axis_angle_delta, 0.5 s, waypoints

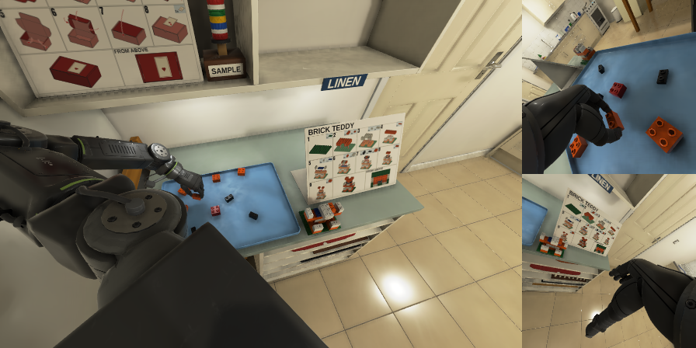R 351 -239 366, 0 0 -100, 92 39 0, 81, tips 13 -10 103, 18 89 104, 3 90 105, -11 90 102, -24 88 86. L 218 497 51, 0 0 -100, -54 84 0, 14, tips 13 -20 104, 13 -58 105, 6 -36 60, -8 -33 53, -17 -32 48. Base. Head 43 49. Camera 108 55 612, 48 45 -75, 68 -73 0

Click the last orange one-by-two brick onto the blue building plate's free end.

right position: 0.0 -0.1 0.0; thumb: 0.0 0.0 0.0
left position: 6.2 -9.9 4.8; rotation: -0.01 -0.02 -1.00 17.7; gripper: 0.0; thumb: 0.3 -3.1 -1.2; index: 0.4 3.1 -1.3; middle: 0.0 0.0 -0.6; ring: 0.0 0.0 -0.4; little: 0.0 0.0 -0.3
base: 0.0 0.0 0.0
head: -0.1 0.0
